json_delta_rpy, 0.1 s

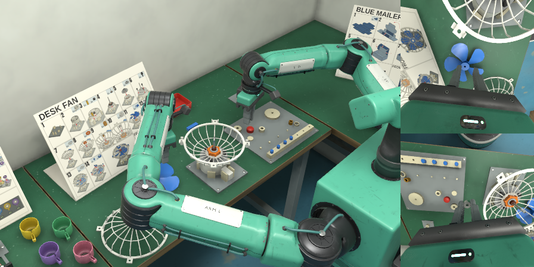R 572 -98 145, 0 1 -100, -24 97 1, 16. L 658 208 110, 1 0 -100, -96 28 -1, 28. Base. Camera -218 899 1168, 54 -53 -65, -69 -72 1

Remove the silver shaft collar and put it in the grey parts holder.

{"right": {"position": {"x": -1.4, "y": -14.5, "z": -18.8}, "grip": 0.00}, "left": {"position": {"x": -7.5, "y": -17.6, "z": 14.1}}}
